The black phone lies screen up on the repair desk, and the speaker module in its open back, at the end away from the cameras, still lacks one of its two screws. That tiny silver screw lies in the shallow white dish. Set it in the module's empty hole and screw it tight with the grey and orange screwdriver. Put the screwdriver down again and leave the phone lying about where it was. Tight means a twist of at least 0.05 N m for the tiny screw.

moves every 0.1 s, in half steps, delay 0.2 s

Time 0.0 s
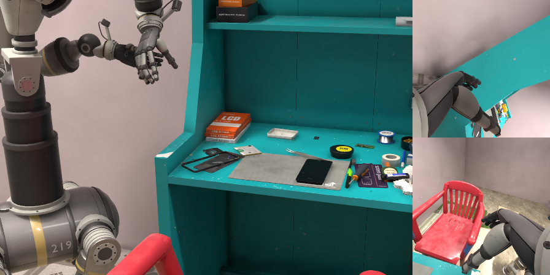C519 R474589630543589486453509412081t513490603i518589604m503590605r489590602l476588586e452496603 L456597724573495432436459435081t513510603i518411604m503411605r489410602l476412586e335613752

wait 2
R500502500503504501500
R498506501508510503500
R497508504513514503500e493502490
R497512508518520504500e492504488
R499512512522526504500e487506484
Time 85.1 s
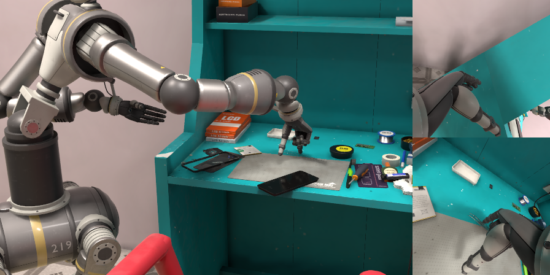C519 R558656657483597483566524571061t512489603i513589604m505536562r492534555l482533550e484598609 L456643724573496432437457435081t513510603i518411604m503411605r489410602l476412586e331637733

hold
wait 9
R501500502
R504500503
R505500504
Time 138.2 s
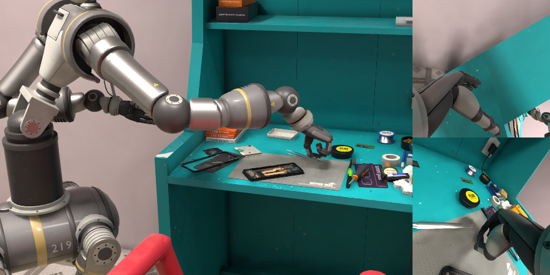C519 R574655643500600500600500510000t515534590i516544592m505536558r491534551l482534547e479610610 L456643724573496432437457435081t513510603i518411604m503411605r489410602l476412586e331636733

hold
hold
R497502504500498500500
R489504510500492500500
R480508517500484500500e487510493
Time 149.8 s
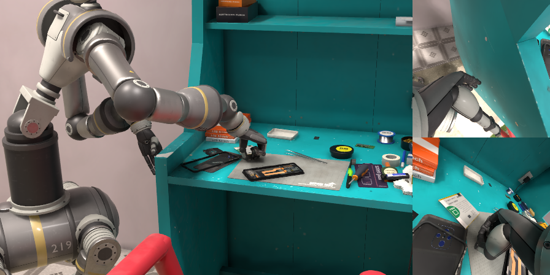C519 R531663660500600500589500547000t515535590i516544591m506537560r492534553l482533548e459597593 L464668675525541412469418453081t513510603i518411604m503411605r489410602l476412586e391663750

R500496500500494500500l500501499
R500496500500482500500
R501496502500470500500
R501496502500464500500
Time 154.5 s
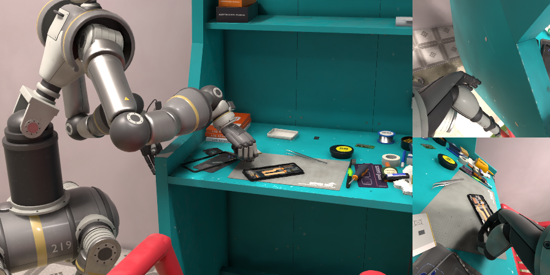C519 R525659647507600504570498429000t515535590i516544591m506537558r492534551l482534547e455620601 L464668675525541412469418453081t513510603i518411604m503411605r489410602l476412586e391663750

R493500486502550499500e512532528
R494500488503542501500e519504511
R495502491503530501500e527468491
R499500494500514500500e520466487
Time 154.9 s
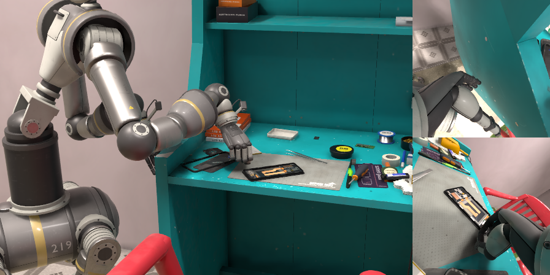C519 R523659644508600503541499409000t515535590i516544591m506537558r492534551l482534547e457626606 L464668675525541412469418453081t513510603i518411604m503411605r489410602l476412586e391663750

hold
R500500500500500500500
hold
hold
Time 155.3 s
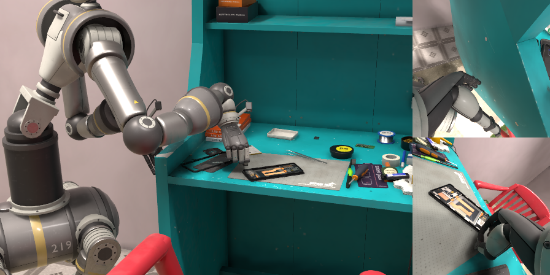C519 R523659642509600503528500404000t515535590i516544591m506537558r492534551l482534547e461622604 L464668675525541412469418453081t513510603i518411604m503411605r489410602l476412586e391663750

R502500495e504488494
R503502487499500503500e504476487
R502502479e504464482
R504500473499500503500e504454478
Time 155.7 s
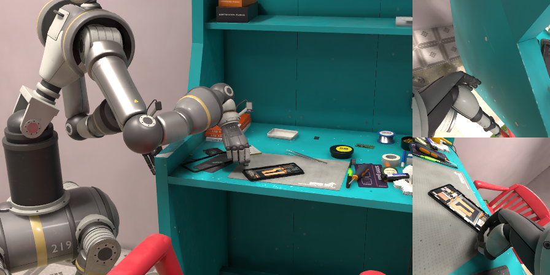C519 R523659642508600502528500404000t515535590i516544591m506537558r492534551l482534547e461621604 L464668675525541412469417453081t513510603i518411604m503411605r489410602l476412586e391663750

R505500470e503448476
R505502470499502503500e507444478
R504502473e505454484
R505502479499500503500e503468489
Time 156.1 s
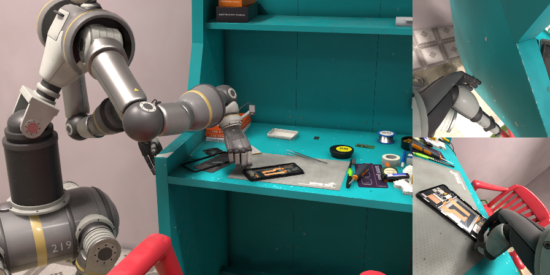C519 R524659636506600502528500404000t515535590i516544591m506537558r492534551l482534547e462611599 L464668675525541412469418453081t513510603i518411604m503411605r489410602l476412586e391663750

R503502487e502482495
R502502495
hold
R500502500
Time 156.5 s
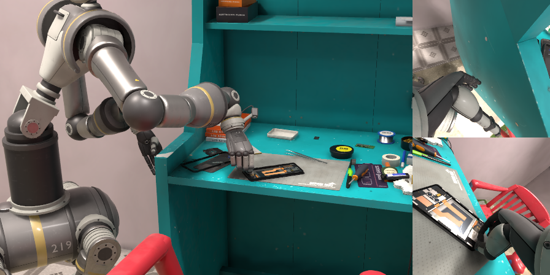C519 R525660632505600501528500404000t515535590i516544591m506537558r492534551l482534547e463604597 L464668675525541412469418453081t513510603i518411604m503411605r489410602l476412586e391663750

hold
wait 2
R500502500
R500504500
hold
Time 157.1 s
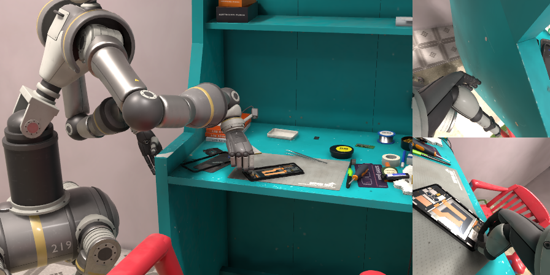C519 R525660632505600501528500404000t515535590i516544591m506537558r492534551l482534547e462604597 L464668675525541412469418453081t513510603i518411604m503411605r489410602l476412586e391663750

hold
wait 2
R497502499
hold
hold
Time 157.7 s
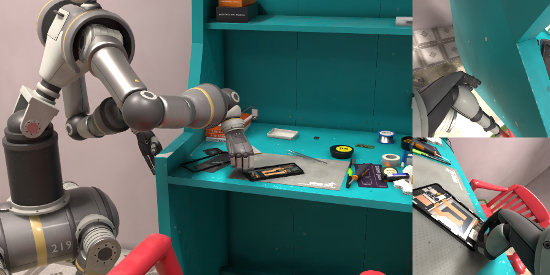C519 R525660632505600501528500404000t515535590i516544591m506537558r492534551l482534547e462604597 L464668675525541412469418453081t513510603i518411604m503411605r489410602l476412586e391663750

hold
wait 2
R503500501
hold
R500500500
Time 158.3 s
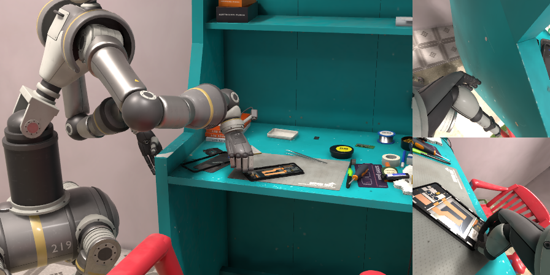C519 R524661632505600501528500404000t515535590i516544591m506537558r492534551l482534547e462604597 L464668675525541412469418453081t513510603i518411604m503411605r489410602l476412586e391663750

hold
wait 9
Rt500501499i500499499
Rt499500500i500499500
Rt500499500i500501500
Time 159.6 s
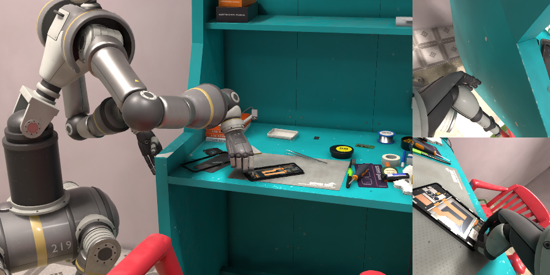C519 R525661632505600501528500404000t515535590i516544591m506537558r492534551l482534547e462604597 L464668675525541412469418453081t513510603i518411604m503411605r489410602l476412586e391663750

hold
Rt500498500i500502500
Rt500496500i499504500m500500502r500500502l500500501
Ri499504500m500500503l500499502
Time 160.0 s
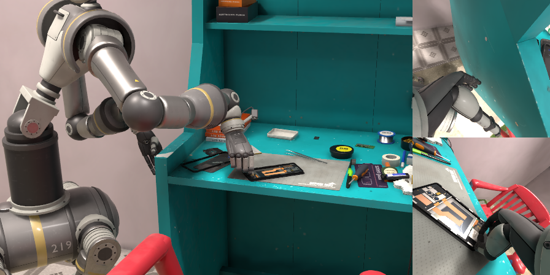C519 R525661632505600501528500404000t514534590i516545591m506537558r492534551l482534547e462604597 L464668675525541412469418453081t513510603i518411604m503411605r489410602l476412586e391663750

Rt500497500m500500504
Rm499500502r500500502l500499502
hold
Rm500500501
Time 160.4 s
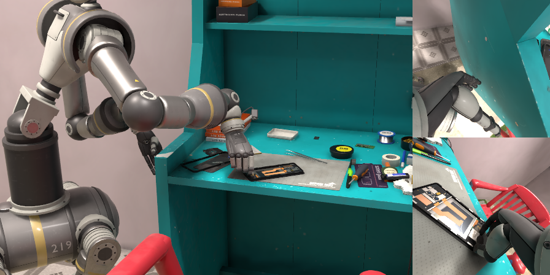C519 R525661632505600501528500404000t514530590i515549592m505537561r492534554l482533549e462604597 L464668675525541412469418453081t513510603i518411604m503411605r489410602l476412586e391663750

Rr500500501
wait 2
R500498500l501500501
R500494500
R500490500
R500486500501496502500
R500480500499486503500
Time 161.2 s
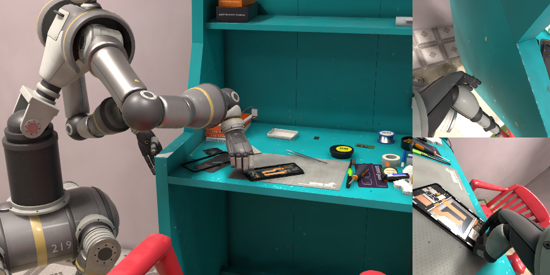C519 R525660632505600501528500404000t514530590i515549592m506537562r492534555l482533550e462604597 L464668675525541412469418453081t513510603i518411604m503411605r489410602l476412586e391663750

R500478500496476506500
R499482498496464506500
R497488499498452505500
R494492496499442503500
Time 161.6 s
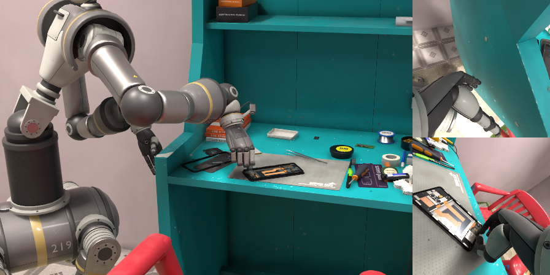C519 R525656632502600500540500408000t514530590i515549592m506537562r492534555l483533550e460600595 L464668675525541412469418453081t513510603i518411604m503411605r489410602l476412586e391663750

R493494495500434500500
R492498493500430500500
R493498495499430498500
R493498495499430498500e429500489
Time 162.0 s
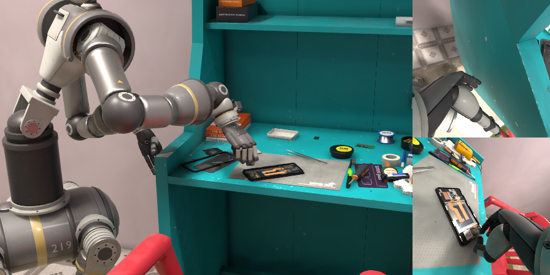C519 R523654632500600501572501431000t514530590i515549592m506537562r492534555l483533550e449605592 L464668675525541412469417453081t513510603i518411604m503411605r489410602l476412586e391663750

R493498495499430498500
R493500495500428500500
R491500496500428500500
R491500496500430500500
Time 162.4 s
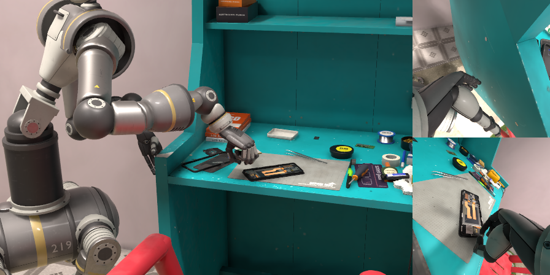C519 R522654630500600500597500476000t514530590i515549592m506537562r492534555l483533550e434606590 L464668675525541412469418453081t513510603i518411604m503411605r489410602l476412586e391663750

R494498496499430498500
R496498497495430494500
R497500499489432488500
R496500502486432482500
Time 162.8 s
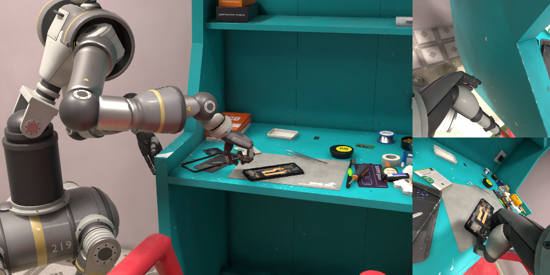C519 R520654629500600500596500529000t514530590i515549592m506537562r492534555l483533550e428599588 L464668675525541412469418453081t513510603i518411604m503411605r489410602l476412586e391663750

R496500502485434479500
R499500503483434480500
R498502501482434478500
R498502501484434477500
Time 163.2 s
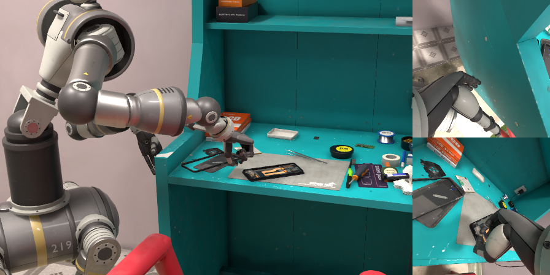C519 R520653629516598493565495576000t514530590i515549592m506537562r492534555l483533550e428596587 L464668675525541412469418453081t513510603i518411604m503411605r489410602l476412586e391663750

R496502502485438476500e502516504
R496502502489444470500
R497504499492452463500
R496504497497458459500
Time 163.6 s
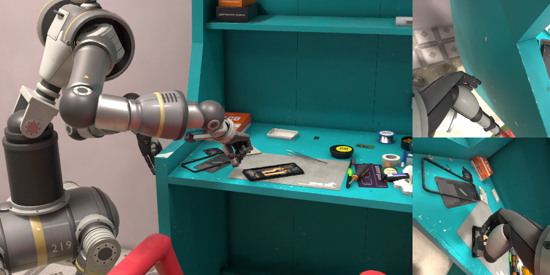C519 R520654630533594493527497596000t514530590i515549592m506537562r492534555l483533550e428599588 L464668675525541412469418453081t513510603i518411604m503411605r489410602l476412586e391663750

R497504499500462457500
R496504500502464456500e469554523
R497504499502466456500
R497504499501474466500
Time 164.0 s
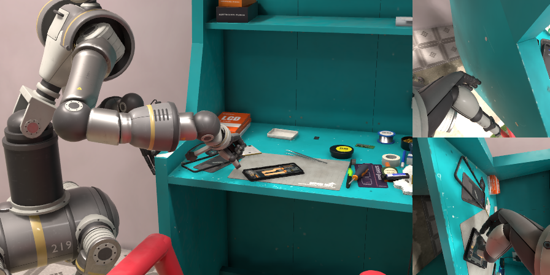C519 R520654630563577509490497599000t514530590i515549592m506537562r492534555l483533550e421611592 L464668675525541412469418453081t513510603i518411604m503411605r489410602l476412586e391663750

R499502498500482478500
hold
R500500500501498497500
hold
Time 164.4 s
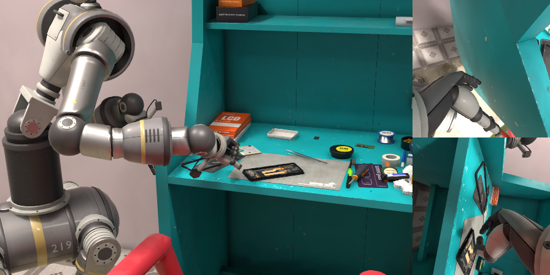C519 R520654630575562521474500596000t514530590i515549592m506537562r492534555l483533550e418618596 L464668675525541412469418453081t513510603i518411604m503411605r489410602l476412586e391663750

hold
R503504501496496500500
R505510502492490497500
R508514503487484496500
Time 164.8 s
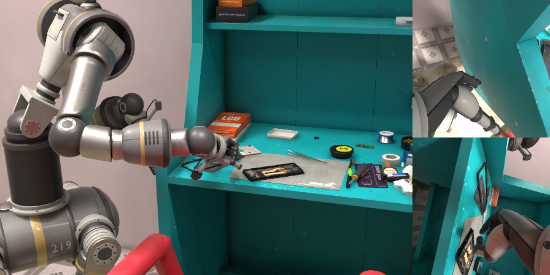C519 R520654630576561522472500596000t514530590i515549592m506537562r492534555l483533550e419618596 L464668675525541412469418453081t513510603i518411604m503411605r489410602l476412586e391663750

R508516503484482495500
R509516504484482495500
R509516504487486496500
R509512504492490497500
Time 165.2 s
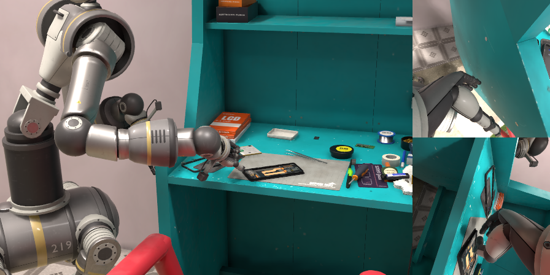C519 R522657631575561524463509592000t514530590i515549592m506537562r492534555l483533550e422618595 L464668675525541412469418453081t513510603i518411604m503411605r489410602l476412586e391663750

R507508501496496500500
R505504502
R504502503500500500500
hold
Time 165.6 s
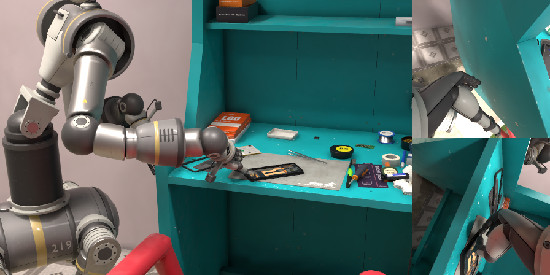C519 R524659631574562525456517588000t514530590i515549592m506537562r492534555l483533550e427617594 L464668675525541412469418453081t513510603i518411604m503411605r489410602l476412586e391663750

hold
R500500500
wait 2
R503502501
R504502500e504492495
R504502500e504492495
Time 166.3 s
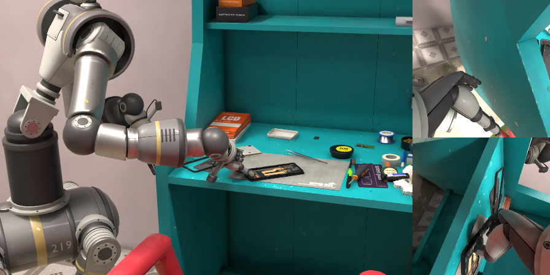C519 R524660632574562526456516588000t514530590i515549592m506537562r492534555l483533550e427617594 L464668675525541412469418453081t513510603i518411604m503411605r489410602l476412586e391663750

R504502500e504500500
R503500501
hold
hold
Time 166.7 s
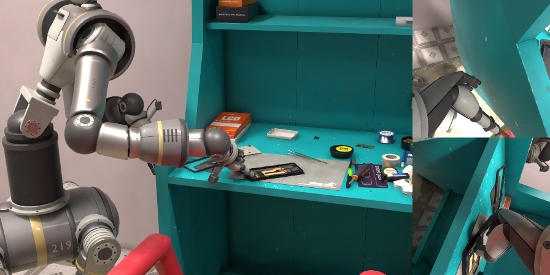C519 R525660632575562526456516588000t514530590i515549592m506537562r492534555l483533550e428616594 L464668675525541412469418453081t513510603i518411604m503411605r489410602l476412586e391663750

hold
hold
R501500502
hold
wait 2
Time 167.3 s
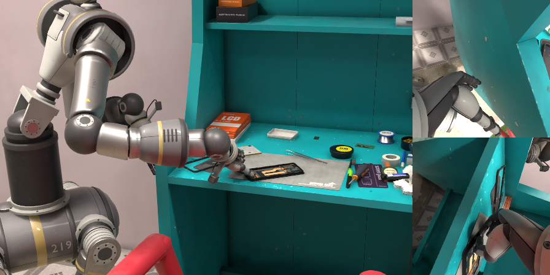C519 R525660632574562525456516588000t514530590i515549592m506537562r492534555l483533550e428616594 L464668675525541412469418453081t513510603i518411604m503411605r489410602l476412586e391663750

Rt500503500i500497500
Rt500504500i500495500
hold
Rt500504501i500495500
Ri500497500
Rt500499500i500499500
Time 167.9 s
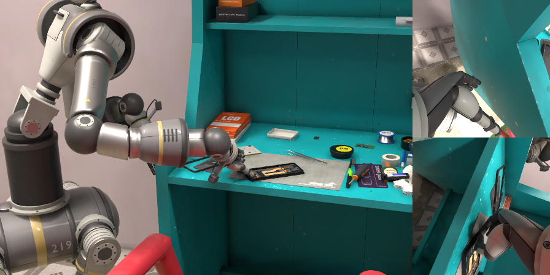C519 R525660632574562526456516588000t514534590i516545592m506537562r492534555l483533550e428616594 L464668675525541412469418453081t513510603i518411604m503411605r489410602l476412586e391663750

Rt501500498i501498498m500500499r500500499l500500499
Rt501502498i501497498m500500498l500500498
Rr500500498
Rm500500498
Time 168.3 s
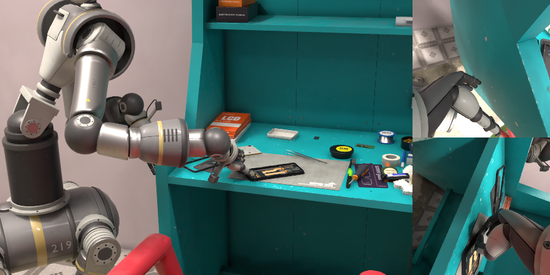C519 R525660632574562525456516588000t514533590i516544592m506537562r492534555l482533550e428616594 L464668675525541412469418453081t513510603i518411604m503411605r489410602l476412586e391663750

R499498498l500501499
R499496498
R498494501501502502500
R499494503503508510500
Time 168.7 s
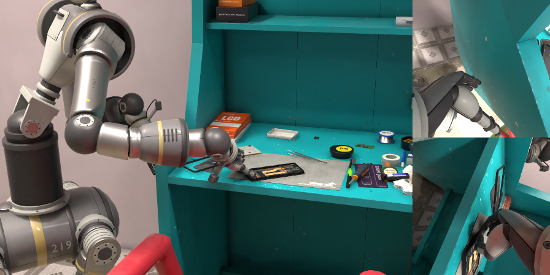C519 R525660632574562526456516588000t515533591i516544592m506537559r492534553l482533548e428616594 L464668675525541412469418453081t513510603i518411604m503411605r489410602l476412586e391663750

R502492504505518522500
R505490506507526532500
R505492509510532537500
R507492510510534542500
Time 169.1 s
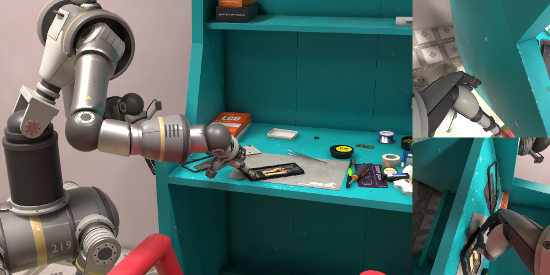C519 R525658633567571519466507594000t515533591i516544592m506537559r492534553l482534548e430613592 L464668675525541412469418453081t513510603i518411604m503411605r489410602l476412586e391663750

R507492510511536544500e531458486
R508494507511536544500
R505498506510536542500
R506498504510536542500
